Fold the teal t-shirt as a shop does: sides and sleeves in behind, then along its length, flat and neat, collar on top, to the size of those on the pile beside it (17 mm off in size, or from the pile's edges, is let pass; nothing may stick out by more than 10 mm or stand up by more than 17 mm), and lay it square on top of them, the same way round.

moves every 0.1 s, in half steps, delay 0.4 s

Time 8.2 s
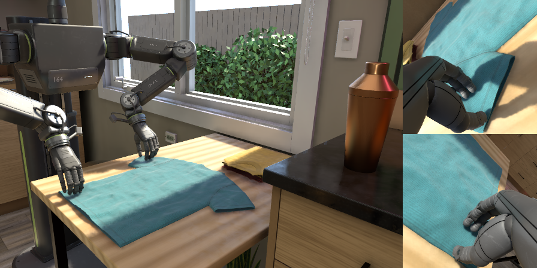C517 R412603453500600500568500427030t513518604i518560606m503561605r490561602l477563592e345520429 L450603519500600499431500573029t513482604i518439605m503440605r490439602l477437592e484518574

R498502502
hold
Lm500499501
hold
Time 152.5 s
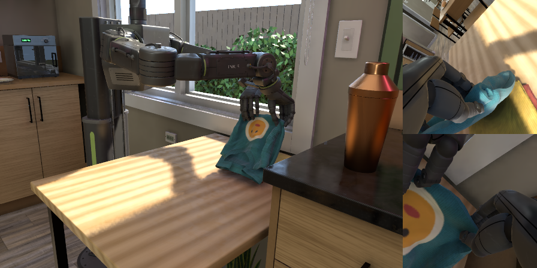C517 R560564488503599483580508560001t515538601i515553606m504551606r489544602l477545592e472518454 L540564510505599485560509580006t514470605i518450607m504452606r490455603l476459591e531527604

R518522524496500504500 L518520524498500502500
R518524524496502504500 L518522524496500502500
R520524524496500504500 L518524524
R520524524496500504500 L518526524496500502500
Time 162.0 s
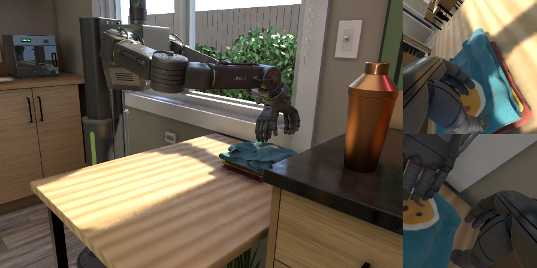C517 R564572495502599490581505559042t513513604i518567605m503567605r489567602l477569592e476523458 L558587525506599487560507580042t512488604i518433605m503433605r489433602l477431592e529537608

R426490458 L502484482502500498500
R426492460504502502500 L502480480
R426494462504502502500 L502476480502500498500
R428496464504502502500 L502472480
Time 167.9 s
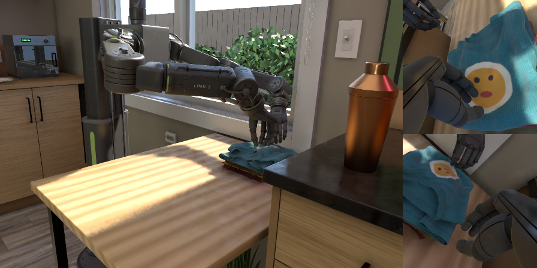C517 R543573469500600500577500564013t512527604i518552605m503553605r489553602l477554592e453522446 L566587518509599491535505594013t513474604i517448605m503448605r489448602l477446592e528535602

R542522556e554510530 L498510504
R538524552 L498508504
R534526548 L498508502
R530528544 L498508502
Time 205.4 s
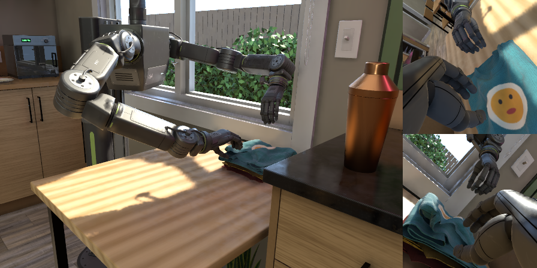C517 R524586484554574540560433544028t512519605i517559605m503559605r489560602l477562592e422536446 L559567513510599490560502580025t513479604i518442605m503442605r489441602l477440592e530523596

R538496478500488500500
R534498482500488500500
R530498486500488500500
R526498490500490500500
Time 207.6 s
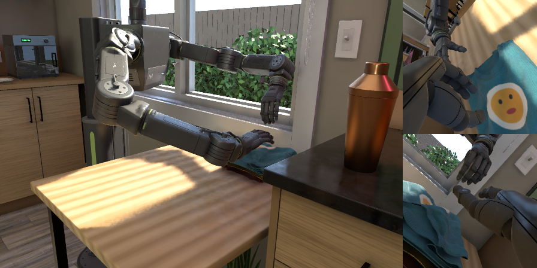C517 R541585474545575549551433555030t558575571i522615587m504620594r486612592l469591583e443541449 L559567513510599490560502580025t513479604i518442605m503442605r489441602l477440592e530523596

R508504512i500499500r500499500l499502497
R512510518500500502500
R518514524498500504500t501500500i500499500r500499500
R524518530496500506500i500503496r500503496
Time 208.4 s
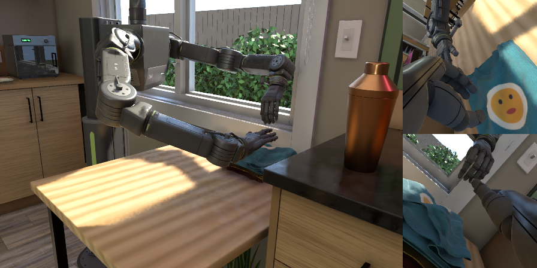C517 R543586476545575549552434555023t547587563i522616586m504629586r486618587l467601575e445542450 L559567513510599490560502580025t513479604i518442605m503442605r489441602l477440592e530523596

R532520540494498510500
R532516536494500512500
R528514534494500512500
R526514530492500512500i500499500
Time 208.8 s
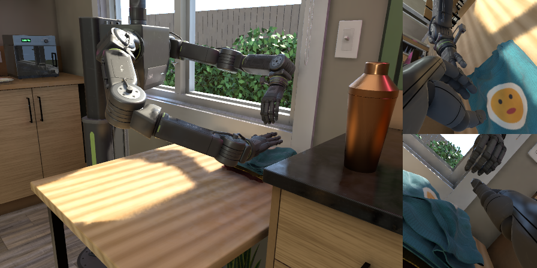C517 R548591482541578547554438556024t547587562i522618585m504629586r486619585l467601574e451544453 L559567513510599490560502580025t513479604i518442605m503442605r489441602l477440592e530523596

R522510526492500512500i500502497
R518510522492500512500
R514510518
R510510514496500506500
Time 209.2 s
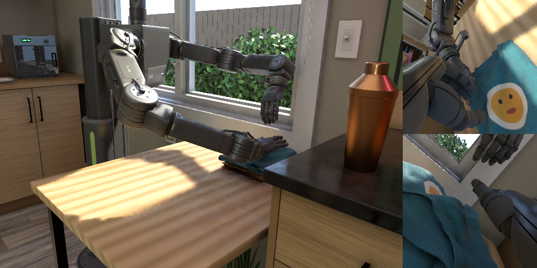C517 R554594489535582545558444559024t547587562i522618584m504629586r486619585l467601574e458544456 L559567513510599490560502580025t513479604i518442605m503442605r489441602l477440592e530523596

R508512510498500502500
R504514508l500502498
R502516506
R500516506r500499500l500502497
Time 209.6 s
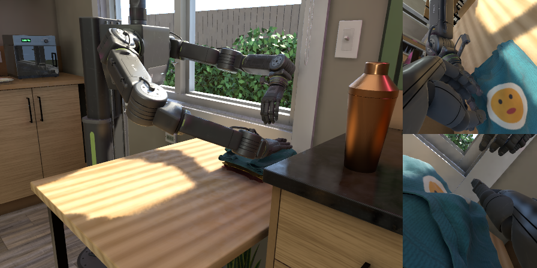C517 R557597492529586541561450561024t547587562i522618585m504629586r486619585l467602574e463543458 L559567513510599490560502580025t513479604i518442605m503442605r489441602l477440592e530523596

R500518504r499502497
R500518504
R498516502
R498514502
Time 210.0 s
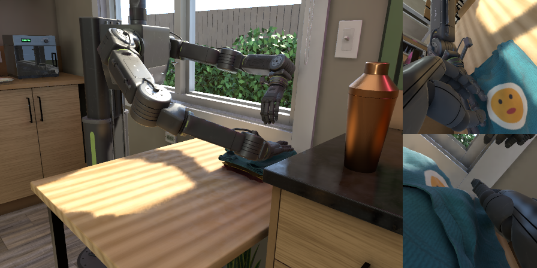C517 R559599493528587541562451562024t547587562i522618585m504629586r486619585l467603573e465544459 L559567513510599490560502580025t513479604i518442605m503442605r489441602l477440592e530523596

R498510502r500503496l499501498
R500506502
hold
R498500502i500499500l500502498
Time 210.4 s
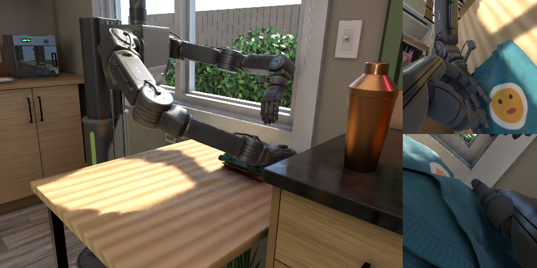C517 R559603494528587541562451562024t547587562i522618585m504629586r485619586l467602573e466546461 L559567513510599490560502580025t513479604i518442605m503442605r489441602l477440592e530523596

Ri501502497
hold
Rl500501498
Ri500503496l500501498
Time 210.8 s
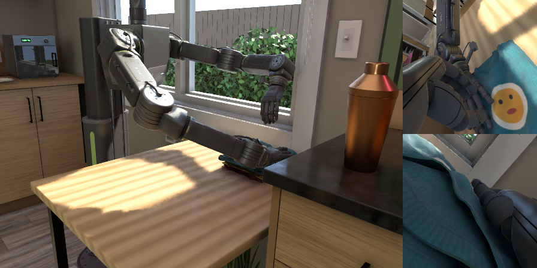C517 R559604494528587541562451562024t547587562i522618584m504629586r485619585l466602574e467547462 L559567513510599490560502580025t513479604i518442605m503442605r489441602l477440592e530523596

hold
R500498502l500501499
R500498500r500499500
R502498500r500502497
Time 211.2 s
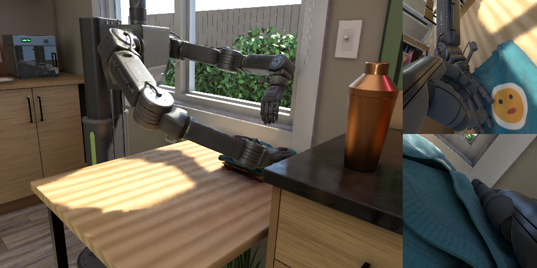C517 R559605494528587541562451562024t547587562i522618585m504629586r485619585l467603572e467547462 L559567513510599490560502580025t513479604i518442605m503442605r489441602l477440592e530523596

R504500498l499501498
R506500496
R506500494
R506498494l500501499
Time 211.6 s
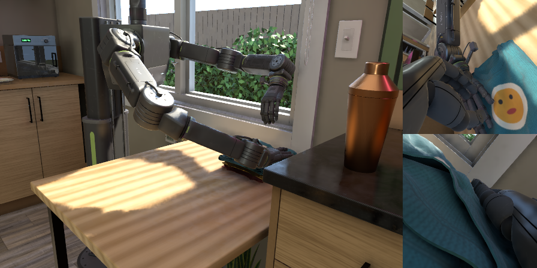C517 R559605493528587541562451562024t547587562i522618585m504629586r485618586l467603572e467547462 L559567513510599490560502580025t513479604i518442605m503442605r489441602l477440592e530523596

R506498494
R506498494
R506500494i500499500l500501498
R506500496i500502497
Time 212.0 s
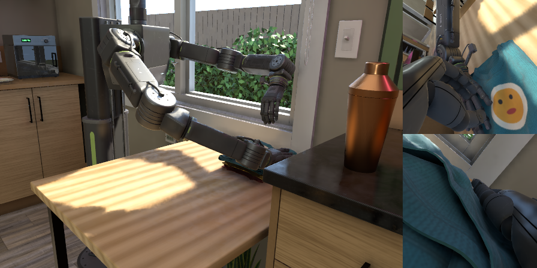C517 R560605492528587541562451562024t547587562i522618585m504629586r486619586l466603573e468548463 L559567513510599490560502580025t513479604i518442605m503442605r489441602l477440592e530523596

R504500498
Rl500501499
R500498500
Rl500501499
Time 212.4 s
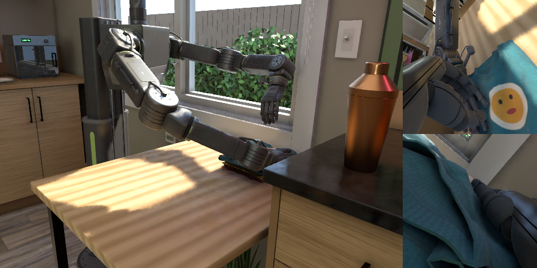C517 R562605491528587541562451561023t547587562i522617586m504629586r486619585l467603572e470548464 L559567513510599490560502580025t513479604i518442605m503442605r489441602l477440592e530523596

Rl500501498
hold
hold
R498496502l500501499
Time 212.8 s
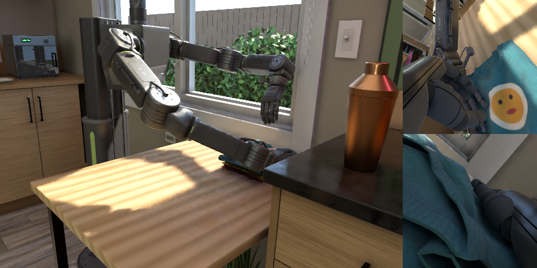C517 R562605490528587541562451562024t547587562i522618585m504629586r486619585l467604571e471548465 L559567513510599490560502580025t513479604i518442605m503442605r489441602l477440592e530523596

R498492502l500501499
R496490504
R496486504l499501498
R496484506
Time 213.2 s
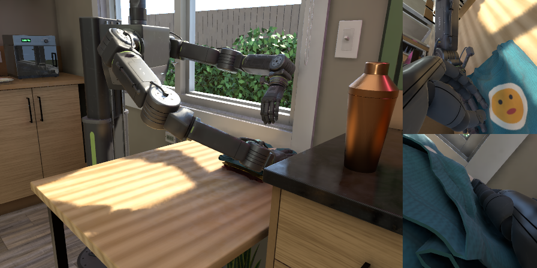C517 R562605490528587541562451562024t547587562i522618585m504629586r486619585l467603572e471548465 L559567513510599490560502580025t513479604i518442605m503442605r489441602l477440592e530523596

R496484506498500498500
R494484508r500499500l500501499
R492486506i500499500r500502497l500501499
R492486508i501502497
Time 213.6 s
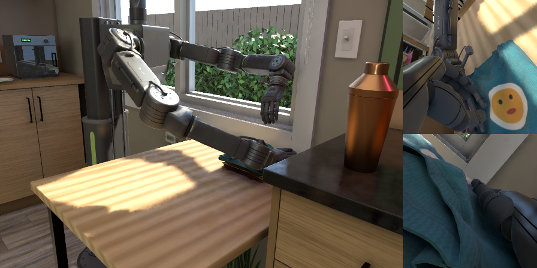C517 R562604490528587540562451561024t547587562i522618585m504629586r486619585l467603572e470547465 L559567513510599490560502580025t513479604i518442605m503442605r489441602l477440592e530523596

R492488510l500501498
R492488510500502498500
R490490510i500503496
R490492512l500501499
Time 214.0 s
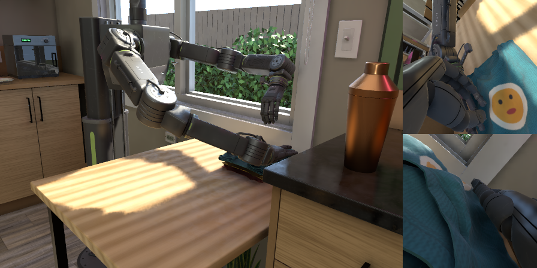C517 R561602491529587540562451562023t547587562i522617586m504629586r486618587l466604571e469546462 L559567513510599490560502580025t513479604i518442605m503442605r489441602l477440592e530523596

R488492512498500498500l500501499
R488496512
R488498514l499501498
R488500514
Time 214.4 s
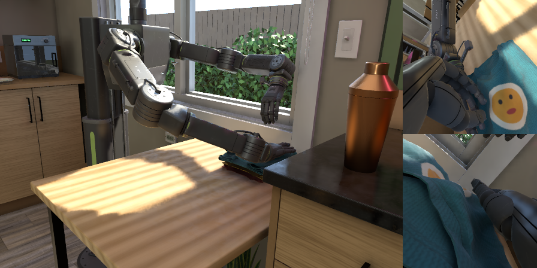C517 R560600492530587539562451561024t547587562i522618585m504629586r486619586l467603572e466545461 L559567513510599490560502580025t513479604i518442605m503442605r489441602l477440592e530523596

R490500512500500498500
R490502512l500501499
R490504510498502498500l500501499
R492508510
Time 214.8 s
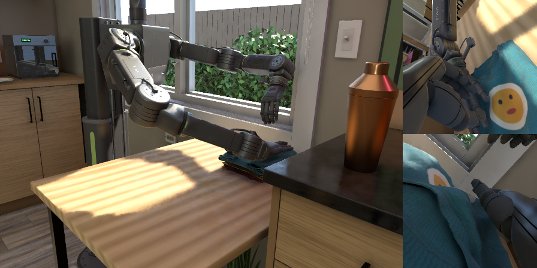C517 R559600494531587539561451562024t547587562i522618585m504629586r486619585l466604571e464545459 L559567513510599490560502580025t513479604i518442605m503442605r489441602l477440592e530523596

R492510510l500501498
R494512508
R496510506500500498500
R498508504i500499500l500501499
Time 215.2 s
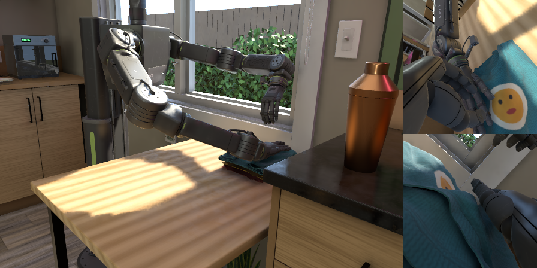C517 R557600496532587538561451562024t547587562i522618585m504629586r486619585l466604571e463545459 L559567513510599490560502580025t513479604i518442605m503442605r489441602l477440592e530523596

R498504502i500502497l500501499
R498502502
R498504502l500501498
R498506502r500499500
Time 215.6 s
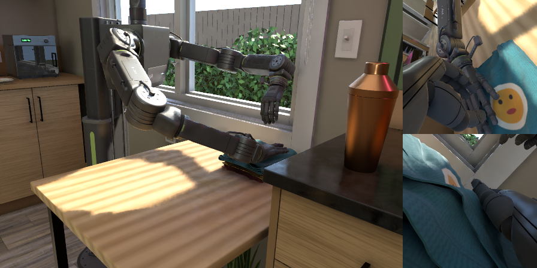C517 R556603497532587538561450562024t547587562i522618585m504629586r486619585l467603572e462546459 L559567513510599490560502580025t513479604i518442605m503442605r489441602l477440592e530523596

R498508502r500502497
R498510502l500501499
R498512502r499504495l500501499
R498512502
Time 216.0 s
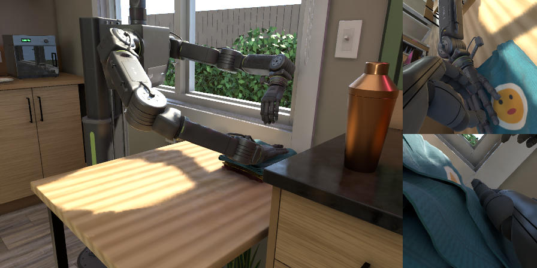C517 R556604497533587538561450562024t547587562i522618585m504629586r486619585l467604571e462547459 L559567513510599490560502580025t513479604i518442605m503442605r489441602l477440592e530523596

R498512502l499501499
R498512502
R498514502
R498514502
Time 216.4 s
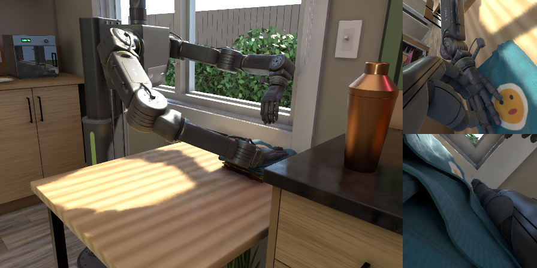C517 R556606497533587538561450561024t547587562i522618585m504629586r486619586l467604571e462548460 L559567513510599490560502580025t513479604i518442605m503442605r489441602l477440592e530523596

R498514502i500499500
R500512502i501502497
R500512502t500501500i501503495r500503496
R500510502i501505494r500500499
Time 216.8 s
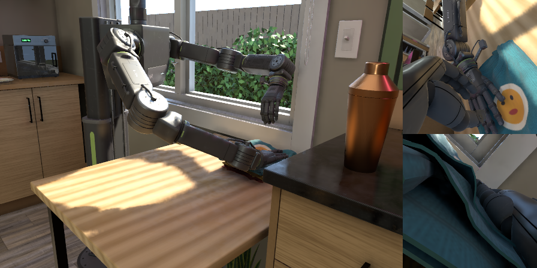C517 R556608497532587538561450562024t547587562i522618584m504629586r485619585l466604570e463550461 L559567513510599490560502580025t513479604i518442605m503442605r489441602l477440592e530523596

R498508502i501504494r500503495
Ri500501497r500501498
Ri500501496r500501497
Rt499500501r500501496
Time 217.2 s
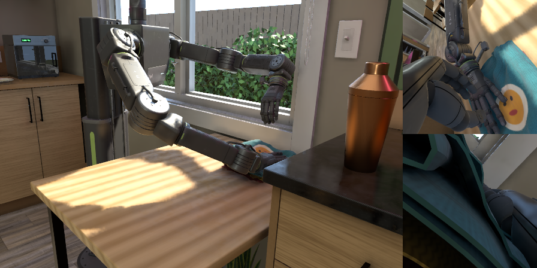C517 R556610497533587538561450561024t547587562i522619584m504629586r485620584l466604570e463551463 L559567513510599490560502580025t513479604i518442605m503442605r489441602l477440592e530523596

Ri501502495r500502494
Ri500500499r500503494l501499500
Rt500500501i500501500r500502498l501499500
Rt501499500r500500503
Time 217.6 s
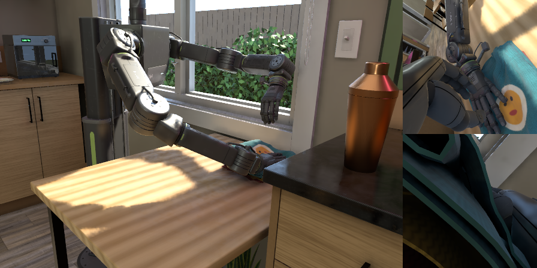C517 R556611497533587538561450561025t547588562i522621581m504629586r485621583l466604570e464552463 L559567513510599490560502580025t513479604i518442605m503442605r489441602l477440592e530523596

Ri500500502l500500499
Ri500498503r500499502l500500498
Rr500499502l499501497
Rt498501501l499502495
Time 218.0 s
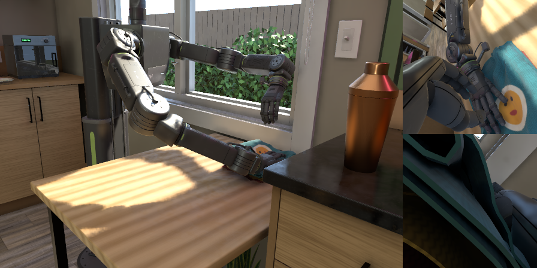C517 R556611497533587538561450562026t547587563i523622578m504629585r485623578l467603572e464552463 L559567513510599490560502580025t513479604i518442605m503442605r489441602l477440592e530523596

Rl499503494
Rt498501500r499500500l499503493
Rt500500499r500501499l499503493
Rt500499500l499503493
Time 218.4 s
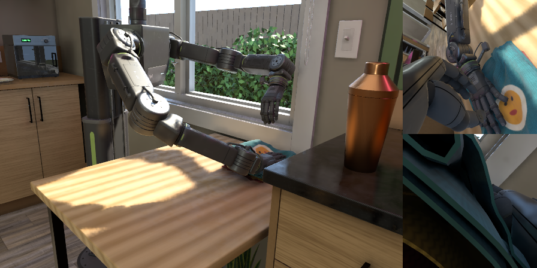C517 R556611497533587538561450562026t548586562i523621581m504629585r485623581l467602573e464552463 L559567513510599490560502580025t513479604i518442605m503442605r489441602l477440592e530523596

R498496504t500499500r500500499l500500501
R498492504l501498505
R498486502t499501500r500499500
R498480502500500498500r500499501l501497504
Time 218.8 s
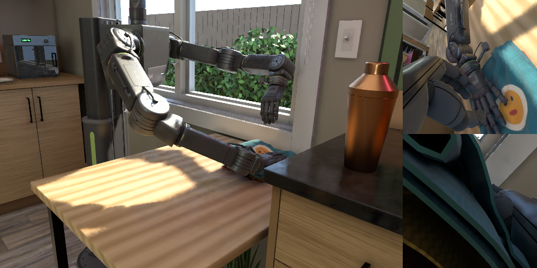C517 R556611497533587538561450562025t546588562i523620581m504629585r485623581l466606566e464552463 L559567513510599490560502580025t513479604i518442605m503442605r489441602l477440592e530523596

R498472502l500498503
R498466502502502498500t501500500
R498460500502502498500
R496458500502500496500
